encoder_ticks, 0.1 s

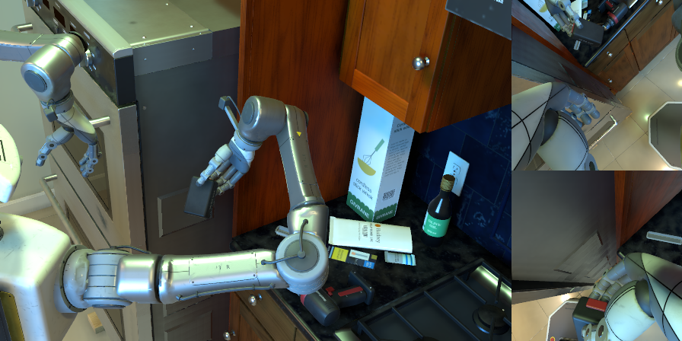R joints 40 95 -10 101 -55 102 -118, 401 -344 324, -49 62 -62, 71 -14 -69, 30, tips 15 27 134, 24 73 135, 6 73 135, -12 73 131. L joints 128 35 -61 100 -57 97 -131, 269 -66 405, -21 41 -89, -59 68 44, 83, tips 11 -1 134, 25 -101 136, 6 -101 135, -11 -101 131. Torso joints 707. Camera -739 -674 1214, 80 15 -58, 22 -97 5
2499,3125,1935,3199,1426,3210,709,30,15,27,134,24,73,135,6,73,135,-12,73,131,3510,2448,1357,3187,1398,3148,556,83,11,-1,134,25,-101,136,6,-101,135,-11,-101,131,707

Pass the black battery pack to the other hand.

2575,3126,1876,3240,1519,3234,762,15,17,62,121,23,53,129,7,62,132,-11,68,129,3530,2407,1386,3157,1389,3110,528,83,10,-1,134,25,-101,136,6,-100,135,-11,-102,131,708
